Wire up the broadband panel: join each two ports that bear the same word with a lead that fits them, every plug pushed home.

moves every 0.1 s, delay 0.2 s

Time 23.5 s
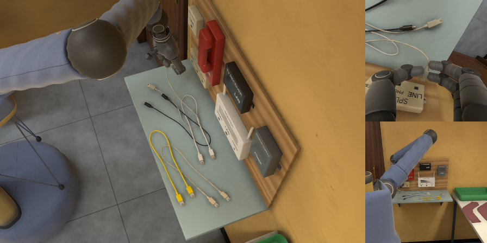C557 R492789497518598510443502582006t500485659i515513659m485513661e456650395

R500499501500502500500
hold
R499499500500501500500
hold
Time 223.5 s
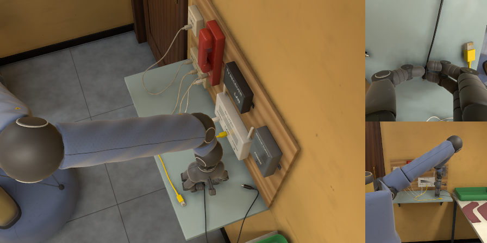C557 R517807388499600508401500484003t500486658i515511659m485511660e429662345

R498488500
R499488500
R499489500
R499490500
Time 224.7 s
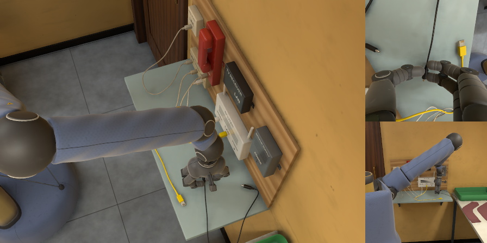C557 R517799388499600509401500484003t500486658i515511659m485511660e426658345

R489452498502509500500
R487443499503512500500
R488438500505513500500
R489439500505514500500
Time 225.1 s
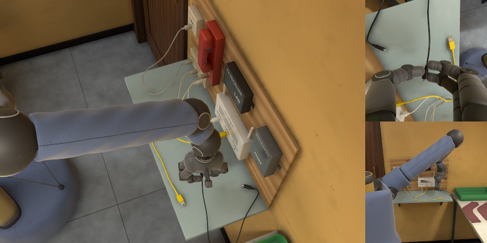C557 R515786388500599511400501493003t500486658i515511659m485511660e419653344

R490440500506516500500
R491441502506517499500
R492441503507518498500
R493442504508519498500
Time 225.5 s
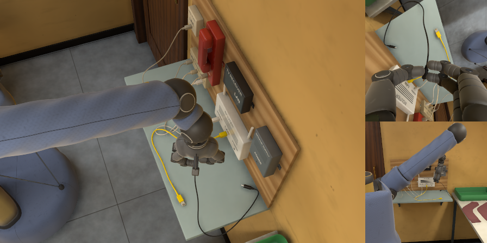C557 R511764388504598517401501512003t500486658i515511659m485511660e404646340

R494443505508520497500
R495444506508520496500
R496444507508520495500e476511482
R497445509508520494500e486527476
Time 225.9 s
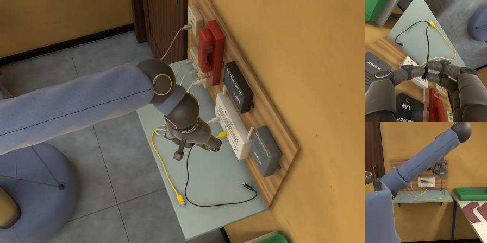C557 R509740390513596525408502539003t500486658i515511659m485511660e390644333

R498445510507520494500e498538473
R499445510506520493500e500527482
R501444511506519493500
R500444513505518493500
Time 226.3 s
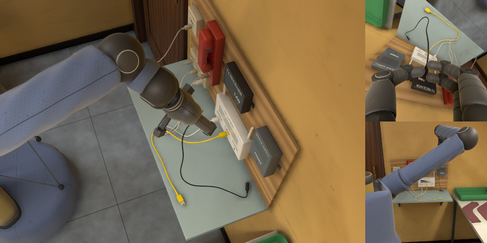C557 R509713394532590529427504568003t500486658i515511659m485511660e382653324

R501443513504518492500
R502445513504517492500
R502456510503511494500
R502468505
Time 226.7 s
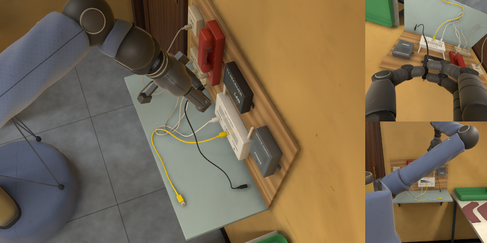C557 R510690398548584523448506585003t500486658i515511659m485511660e378652324

R501478503
R500484502
R500488502500500500500
R499489502
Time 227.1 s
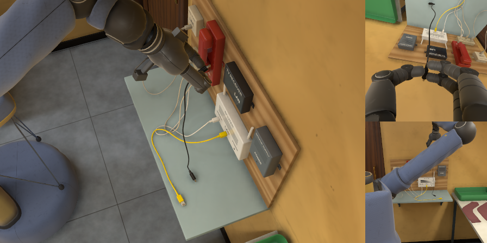C557 R511678400553582522454506589003t500486658i515511659m485511660e376646328

R499491502
R499493502
R499495501
R499495501
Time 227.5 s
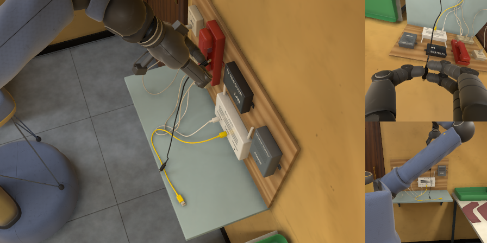C557 R511674400553582522454506589003t500486658i515511659m485511660e376643330

hold
R499497501
hold
hold
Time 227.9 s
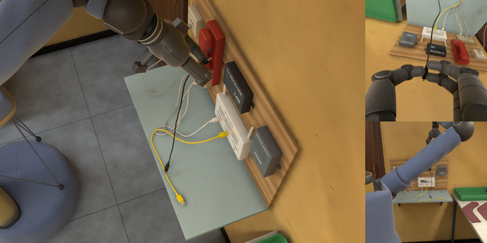C557 R511673400553582522454506589003t500486658i515511659m485511660e376642331

hold
R499498501
hold
R500498502
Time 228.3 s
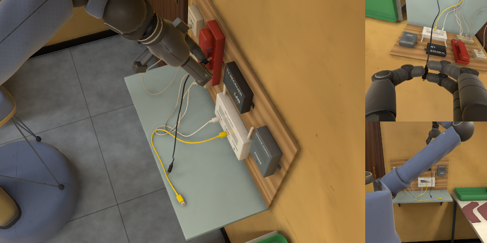C557 R511672400553582522454506589003t500486658i515511659m485511660e376642331

hold
hold
hold
hold
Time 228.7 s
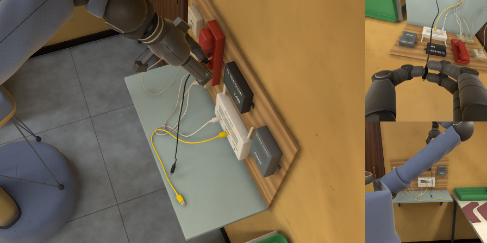C557 R511672401553582522454506589003t500486658i515511659m485511660e377642331

hold
hold
hold
hold
